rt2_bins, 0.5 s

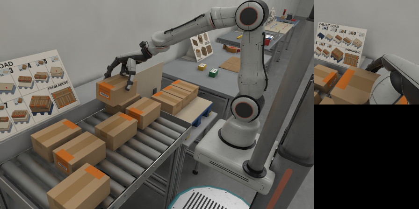R 652 157 305, 2 49 -87, 100 1 3, 112, tips 21 3 177, 33 136 179, 9 136 178, -15 61 79, -31 60 72. Base. Camera -65 935 816, 45 -73 -51, -82 -56 9

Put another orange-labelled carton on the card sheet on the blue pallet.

0 76 49 136 126 129 128 74 128 128 128 128 128 128 128 128 128 128 128 128 128 128 128 128 128 128
